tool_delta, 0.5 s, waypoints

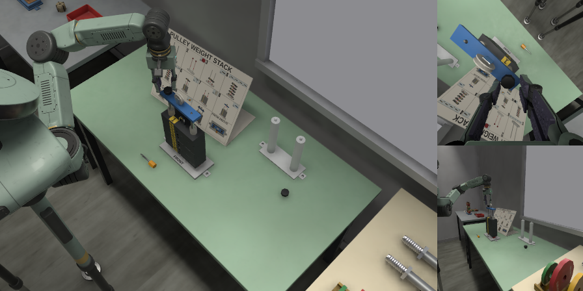R -184 1062 984, 0 100 0, -100 0 6, 37. Base. Camera 1418, -1 82 57, 100 1 0

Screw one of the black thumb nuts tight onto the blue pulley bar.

R500500501500500369500 B500500500
